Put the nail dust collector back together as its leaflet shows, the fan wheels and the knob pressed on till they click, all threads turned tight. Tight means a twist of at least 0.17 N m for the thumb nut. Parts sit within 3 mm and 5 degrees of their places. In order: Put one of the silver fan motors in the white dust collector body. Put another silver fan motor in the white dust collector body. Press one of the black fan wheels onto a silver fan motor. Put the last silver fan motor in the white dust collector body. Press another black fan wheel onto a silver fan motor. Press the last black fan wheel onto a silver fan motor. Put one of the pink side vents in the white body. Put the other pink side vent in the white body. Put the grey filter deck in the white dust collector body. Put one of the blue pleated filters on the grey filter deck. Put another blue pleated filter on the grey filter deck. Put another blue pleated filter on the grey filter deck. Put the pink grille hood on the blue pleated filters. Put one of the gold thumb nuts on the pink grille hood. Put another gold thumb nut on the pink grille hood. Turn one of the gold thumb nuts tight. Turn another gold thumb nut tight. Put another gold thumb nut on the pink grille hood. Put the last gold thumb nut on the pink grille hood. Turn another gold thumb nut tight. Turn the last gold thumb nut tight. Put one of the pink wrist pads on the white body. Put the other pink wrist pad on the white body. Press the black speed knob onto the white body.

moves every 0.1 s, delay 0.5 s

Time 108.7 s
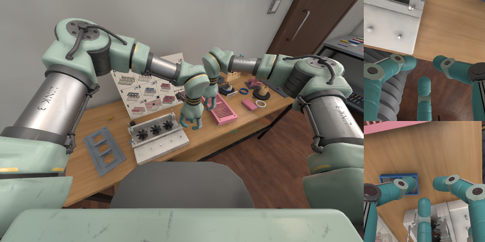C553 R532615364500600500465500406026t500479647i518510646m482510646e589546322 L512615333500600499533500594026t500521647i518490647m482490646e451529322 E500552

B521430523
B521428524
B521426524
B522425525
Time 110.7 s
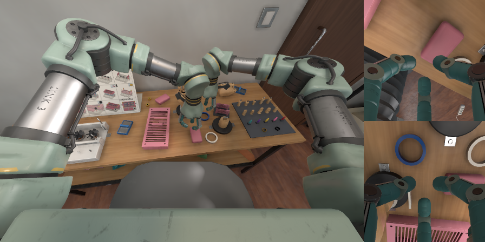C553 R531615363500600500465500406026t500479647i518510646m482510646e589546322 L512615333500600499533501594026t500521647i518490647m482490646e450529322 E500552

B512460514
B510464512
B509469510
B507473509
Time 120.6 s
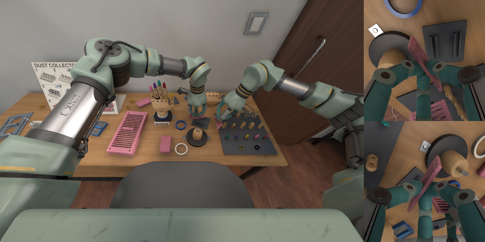C553 R545613342466594494406466501001t500489647i506505646m494505646e619561300 L516617352509600499484503599002t500511647i506495646m494495645e450537323 E500552

L444490483487452493500
L442490482486452493500
R499498499 L441489482486453494500
L443490483486457495500
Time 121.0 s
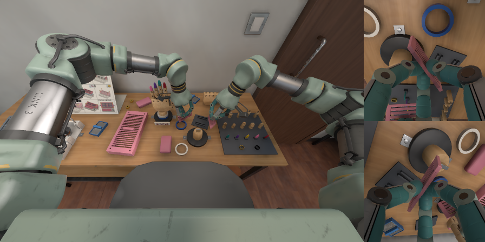C553 R537608340466594494406466501001t500489647i506505646m494505646e615560304 L501613348518598497440513579002t500511647i506495646m494495645e428535321 E500552

L448491484487463495500
L458492487489471496500
L469494489492480497500
L481496493495488499500
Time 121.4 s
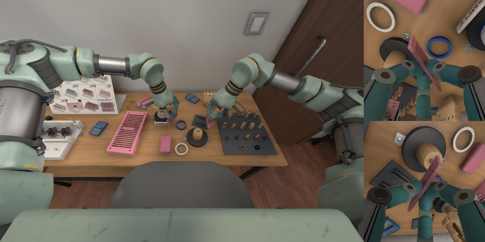C553 R535607339466594494406466501001t500489647i506505646m494505646e614560304 L484610343527596496412527539001t500511647i506495646m494495645e407537313 E500552

hold
L496498498
hold
hold
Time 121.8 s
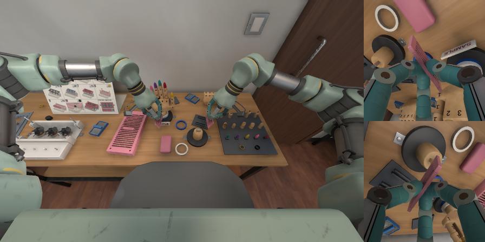C553 R535607339466594494406466501001t500489647i506505646m494505646e614560305 L471608339534594495406534503001t500511647i506495646m494495645e393539305 E500552

hold
hold
Lt501486492i487512490m512509492
L501499499
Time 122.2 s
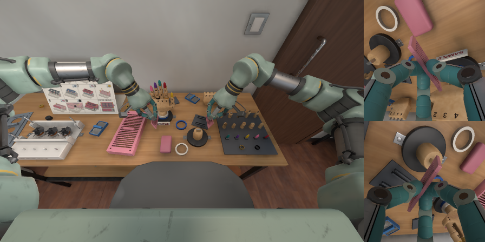C553 R535607339466594494406466501001t500489647i506505646m494505646e614560305 L468607338534594495406534497001t500511647i506495646m494495645e390539303 E500552

hold
Lt500487493i485510489m513509491
L501499499
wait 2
B500501500
L500498499 B500505500
Rm514490490 B500512500
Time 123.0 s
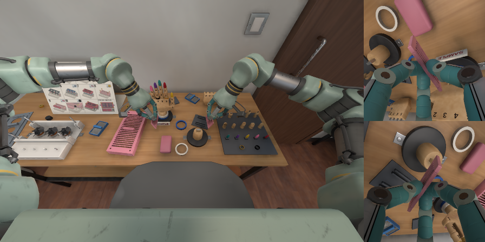C553 R535607339466594494406466501001t500489647i506505646m494505646e614560305 L468607338534594495406534498001t500511647i506495646m494495645e390539303 E500552

B500519500
B500526500
B500532500
B501538500
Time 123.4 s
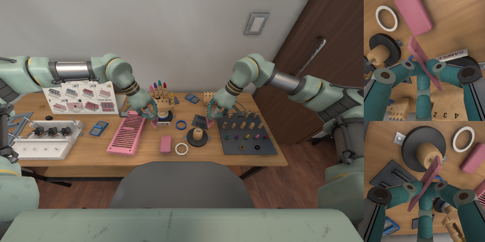C553 R535607339466594494406466501001t500489647i506505646m494505646e614560305 L468607338534594495406534498001t500511647i505495646m494495645e390539303 E500552

B501543500
B501549500
B500554500
B500559501
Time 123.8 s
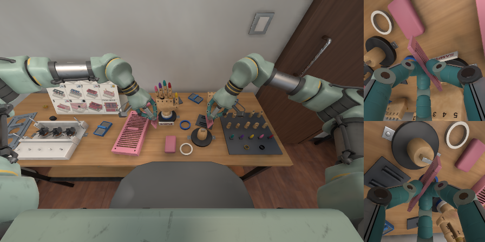C553 R535607339466594494406466501001t500489647i506505646m494505646e613560305 L468607338534594495406534498001t500511647i505495646m494495645e389539303 E500552

B500563501
B500567500
B501570500
B501572500
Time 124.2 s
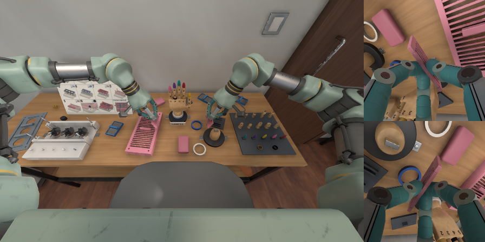C553 R535607339466594494406466501001t500489647i506505646m494505646e613560304 L468607338534594495406534498001t500511647i505495646m494495645e390539303 E500552

B501574501
B500576500
Li486511490 B501578500
B501578500
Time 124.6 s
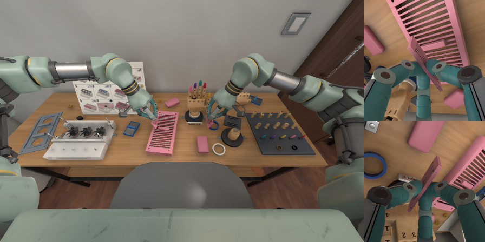C553 R535607339466594494406466501001t500489647i506505646m494505646e614560305 L468607338534594495406534498001t500511647i505495646m494495645e390539303 E500552

B501578501
B500577501
B500575500
B500573500
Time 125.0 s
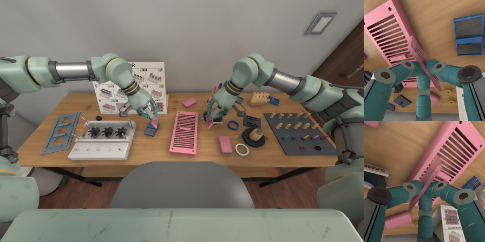C553 R535607339466594494406466501001t500489647i506505646m494505646e614560305 L468607338534594495406534498001t500511647i505495646m494495645e390539303 E500552

B501571500
B501569500
B501565500
B500561500
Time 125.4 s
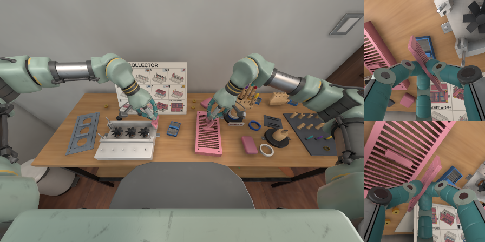C553 R535607339466594494406466501001t500489647i506505646m494505646e615560304 L469607338534594495406534498001t500511647i506495646m494495645e391539303 E500552

B500556501
B500551500
B501546500
B501541500
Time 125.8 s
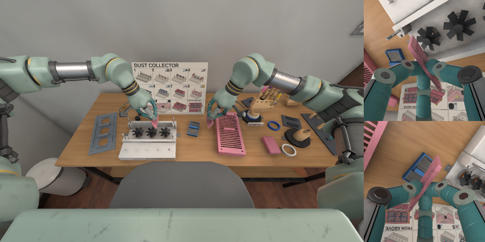C553 R535607339466594494406466501001t500489647i506505646m494505646e615560305 L469607338534594495406534498001t500511647i506495646m494495645e391539303 E500552

B500535500
B500528500
B500522500
B500516500
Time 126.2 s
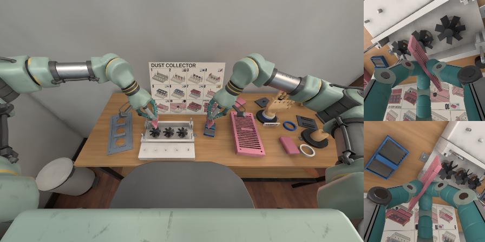C553 R536607339466594494406466501001t500489647i506505646m494505646e615560305 L469607338534594495406534498001t500511647i506495646m494495645e391539303 E500552

B500509500
hold
hold
hold
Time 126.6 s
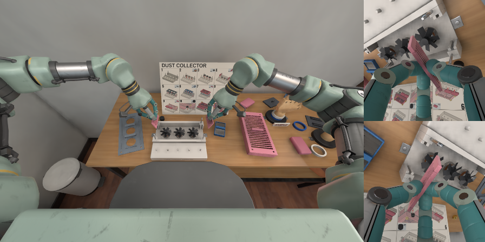C553 R536607339466594494406466501001t500489647i506505646m494505646e615560304 L469607338534594495406534498001t500511647i506495646m494495645e392539303 E500552

hold
hold
hold
R498507498 L498507498
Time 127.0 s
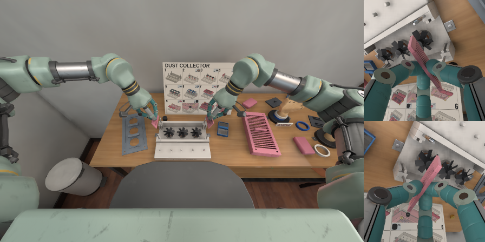C553 R536607339466594494406466501001t500489647i506505646m494505646e615560304 L469607338534594495406534498001t500511647i506495646m494495645e391539303 E500552

R498517497 L498517498
R498530497 L498530498
R498537498 L498538498
R499536498 L499536499
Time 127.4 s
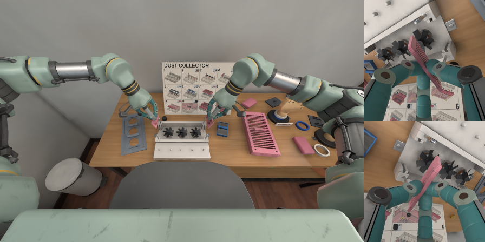C553 R535607339466594494406466501001t500489647i506505646m494505646e614560305 L469607338534594495406534498001t500511647i506495646m494495645e391539303 E500552

R499530498 L499530498
R500519498 L500519498
Ri485490490m513489490
hold
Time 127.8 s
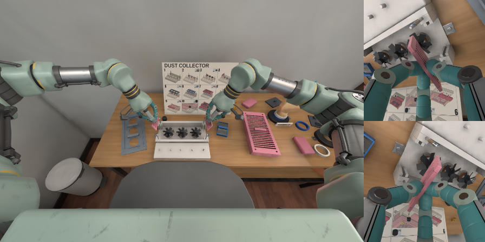C553 R535614339466594494406466501001t500489647i506505646m494505646e614564304 L468614338534594494406534498001t500511647i506495646m494495645e390543303 E500552

R500500499 L500500499
Ri486490489m514491490
hold
hold
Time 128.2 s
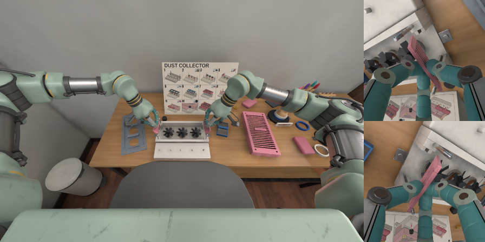C553 R534622338466594494406466501001t500489647i506505646m494505646e614568303 L468622338534594495406534498001t500511647i506495646m494495645e391547304 E500552

hold
R501502498501501497500 L502502498501500502500
R501506498501501494500 L503505498501501503500i487512490
R501508498501501493500 L503507498
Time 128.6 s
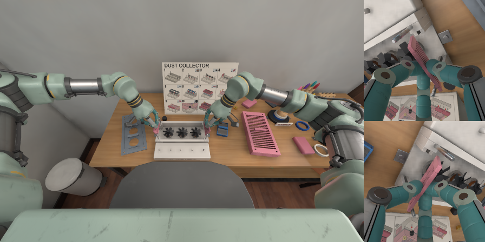C553 R534622338466594494406466501001t500489647i506505646m494505645e614568303 L468622338534594495406534498001t500511647i506495646m494495645e391547304 E500552

R501507499 L502507498501501502500
R500505501501500498500 L501505500501500501500i485510489
R500503502502500499500 L500503501502500501500
R500503500505500500500 L500503500505500501500
R501503497508500500500 L500503497508500500500
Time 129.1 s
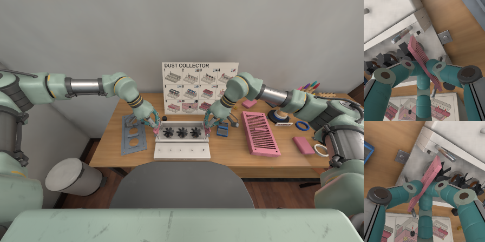C553 R535623338469595495405469502001t500489647i506505646m494505645e613568304 L468623338532594495405532498001t500511647i506495646m494495645e392548305 E500552

L499503496508500500500
R502502497505500500500 L498502496
R503501498 L496501498501500500500
R504500499499500499500 L496500498499500501500
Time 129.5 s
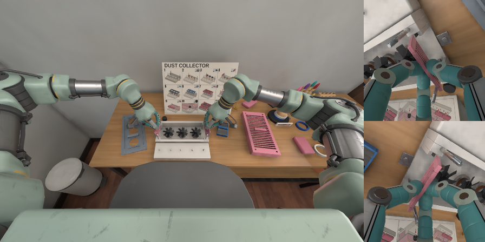C553 R535625339472596496404472502001t500489647i506505646m494505645e612568305 L468625338531595496405531499001t500511647i505495646m494495645e392548305 E500552

R500500499498500492500 L500500499498500508500
R495501499498500485500 L506501499499500515500
R490502499499500479500 L511502499499500521500e547478530
R489504499500500477500 L512504499500500522500
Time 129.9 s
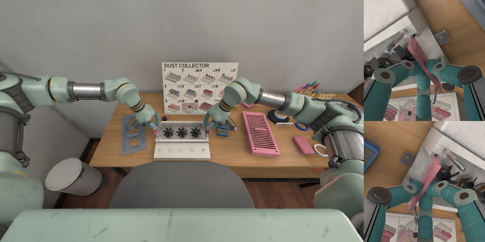C553 R535626339472596502404472500001t500489647i506505646m494505645e614569303 L468626338531595503405531501001t500511647i505495646m494495645e391549304 E500552

R491503499500500482500 L509503499500500518500
L505501499
hold
hold
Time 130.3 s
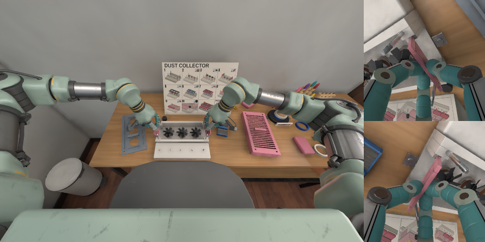C553 R535627338479598501402479500001t500489647i506505646m494505645e609567307 L468627337523597501403523501001t500511647i505495646m494495645e396546308 E500552

hold
hold
R498503499501500495500 L503503499501500505500
R496508499501500491500 L505508499501500509500i486511490
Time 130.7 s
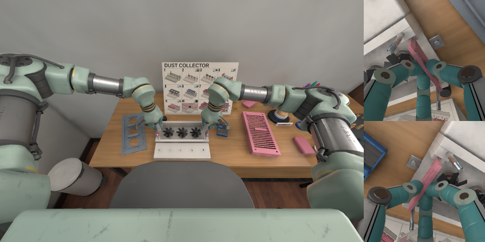C553 R533628338497600501400497500001t500489647i506505646m494505645e601563313 L470628337506600500400506501001t500511647i505495646m494495645e406541314 E500552

R495513499500500491500 L505513499
R497516499 L503516499500500506500
R499516499500500497500 L501516499
R499515499 L500515498
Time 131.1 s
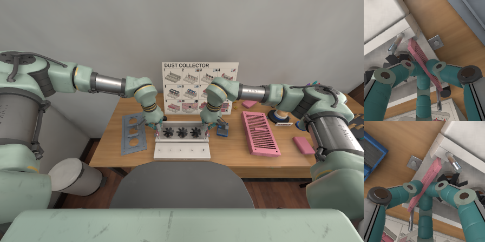C553 R533628338498600501400498500001t500489647i506505646m494505645e600563314 L470628337504600501400504501001t500511647i505495646m494495645e407541314 E500552

R500512499 L500512499
R500509499 L500509499
R500505499 L500505499
hold
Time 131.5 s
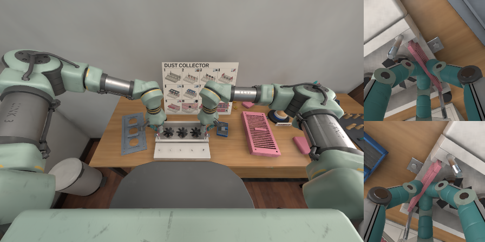C553 R532633338506600501400506500001t500489647i506505646m494505645e595564316 L471633337497600501400497501001t500511647i505495646m494495645e413542317 E500552

L500502499
hold
hold
R500500499t500507497i492495496m507495496 L500500499t500493497i493506495m507504496
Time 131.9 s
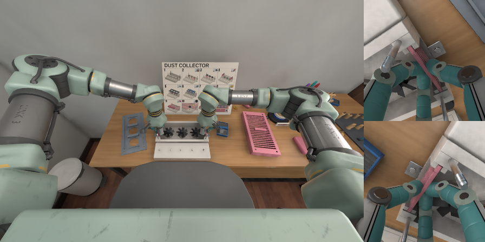C553 R532636338506600501400506500001t500489647i506505646m495505645e594566316 L471636337496600501400496501001t500511647i505495646m494495645e414545317 E500552

R500499499t500500501i499500500m501500500 L500499499t500500501i499500500m500500501
R500498499t500498500i501501500m499501500 L500498499t500502500i501499500m499499500
Rt500498499i502501499m498501499 Lt500502500i502499500m498499500
Rt500497499i503501499m497501499 Lt500503499i503499499m497499499
Rt500495499i506502500m495502500 Lt500505499i506497500m495498500
Rm494502501 Li507498500m495498500
Rt500498500i505502501 Lt500502500m495498501
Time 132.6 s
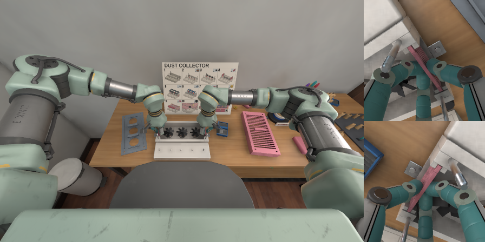C553 R532636338506600501400506500004t500488648i507506647m494506646e594566316 L471636337496600501400496501004t500513648i507494647m493494646e414545318 E500552

Rm497501501
Rm498500501 Lt500499500
Ri501500500
R501499500
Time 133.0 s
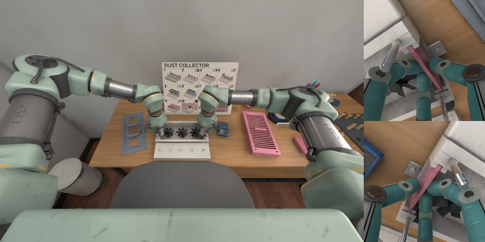C553 R532636338506600501400506500014t500483646i512508646m489508645e594566316 L471636337497600501400497501014t500517646i512492646m489492645e414545317 E500552

hold
hold
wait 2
R500490498500499500500 L500491499
R500480499500496500500t500496500i504502500m496502500 L500481499500503500500t500505500i504498500m495498500
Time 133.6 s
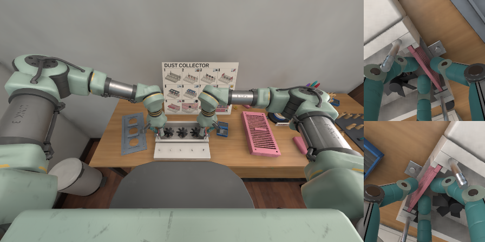C553 R532636338506600501400506500018t500482647i515509646m486508647e595566316 L471636337497600501400497501018t500517646i515491646m486491646e414545317 E500552

R500464500499488501500t500489500i510506500m490506500 L499466502500509500500t500513500i511494500m488494500
R501451502499478501500 L497454505500516500500
R502439505498467501500 L494448510499522500500
R503432508498458501500 L490447514499526499500
R506431510498454501500 L477453517499530499500i502499500
R510435510498454502500 L462461518499533499500
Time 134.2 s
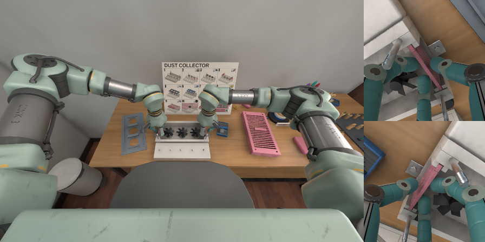C553 R532633338506600501400506498022t500480647i516510646m484509647e595563316 L471633337497600501400497502022t500520646i516491646m484490646e413542317 E500552

R518447510498457502500 L446472518499537499500e467479477
R528463509498460502500 L434482516499540499500e461487474
R541485508498460501500 L428492515499543499500
R551504506499459501500 L426501513499543500500
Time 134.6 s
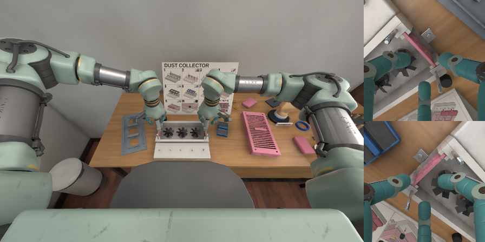C553 R533616340505600501406505466040t500472647i524514646m476514647e596548316 L469619340497600501403497523043t500530646i525486646m474485646e410532314 E500552

R554518504499460501500 L430513512499542500500
R551525503500464501500 L438525510500539500500
R541523501500472501500 L453536507500534500500
R530518501500480501500 L468542504500529500500
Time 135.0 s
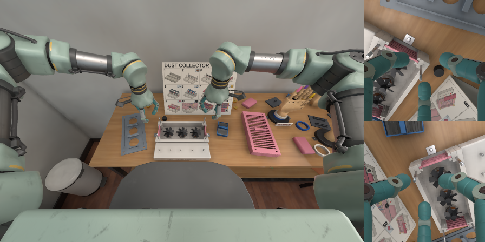C553 R538601344502600501429502429041t500472647i525515647m476514647e602538312 L454611346499600501418499557044t500530646i526485646m474485646e399526306 E500552

R518511500500488501500 L482538501500522500500e494529502
L491530500500515500500e497526503
L496518500500509500500
L499509499
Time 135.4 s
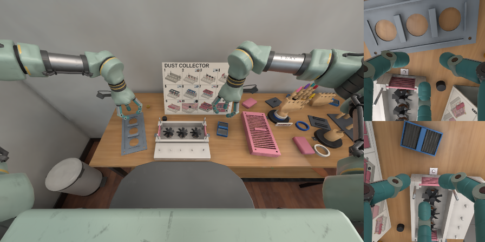C553 R553606345501600500462501408041t500472647i525515647m476514647e613540306 L434615350500600500448500585044t500530646i526485646m474485646e390530300 E500552

L500503499
hold
hold
hold
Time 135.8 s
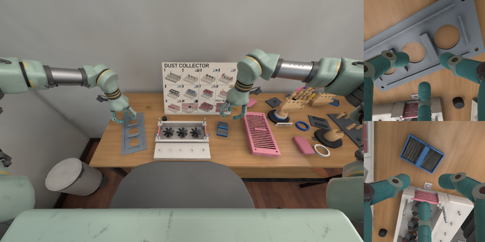C553 R559610346500600500475500403041t500472647i525515647m476514647e616541303 L428626350500600500469500595044t500530646i526485646m474485646e388538300 E500552

L501505500
L503511500
L504521501501500500500
L505528502
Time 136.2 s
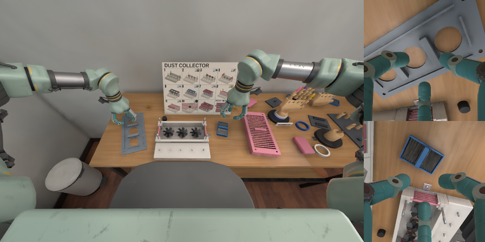C553 R559610346500600500475500403041t500472647i525515647m476514647e616541303 L428628351500600500471500596044t500530646i526485646m474485646e388538300 E500552

L504531502
L503531501
L502525500
L501519499t500496500i497502500m503501500
L500511499t500488500i490506500m510505500
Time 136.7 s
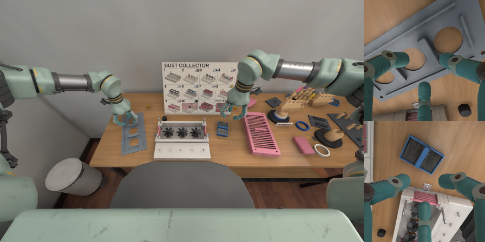C553 R559610346500600500475500403041t500472647i525515647m476514647e616541303 L428633351500600500471500596044t500530646i526485646m474485646e389542302 E500552

L500506499
Lt500488500i490506500m510506500
Lt500495500i496502500
Lt500501500i500499500
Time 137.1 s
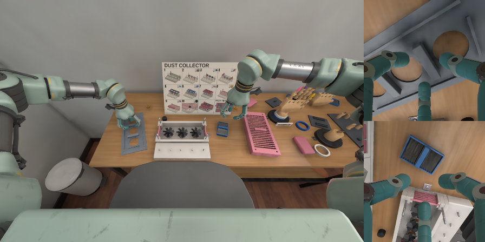C553 R559610346500600500475500403041t500472647i525515647m476514647e616541303 L429641352500600500471500596043t500529646i526485646m474485646e390547304 E500552

Lt500498499i499501499
Lt500489496i489507495m510506495
Lt500481491i479512488m519512488
Lt500477487i475515483m525516482
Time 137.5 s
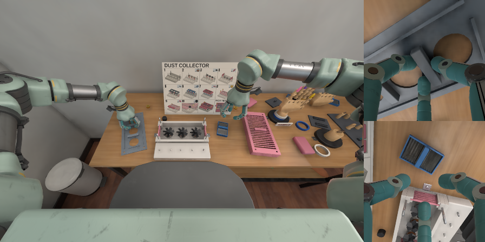C553 R559610346500600500475500403041t500472647i525515647m476514647e616541303 L429643352500600500471500596021t500518647i516491647m484490647e391548304 E500552

L500496498t500477487i481515485m519516485
L500491498t500477487i486516488m515516487
L500484498t500478488i487516489m514516488
L500479499m513517488
L500476499
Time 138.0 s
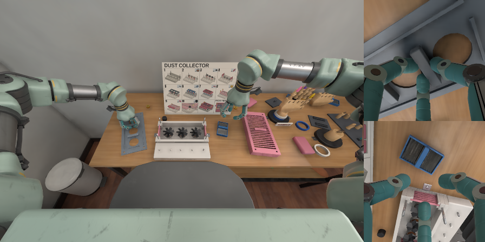C553 R559610346500600500475500403041t500472647i525515647m476514647e616541303 L429643352500600500471500596010t500516646i508491644m492491644e391548304 E500552

L500475499i488517489m513518488
L501481499
hold
Li483514486m517514486
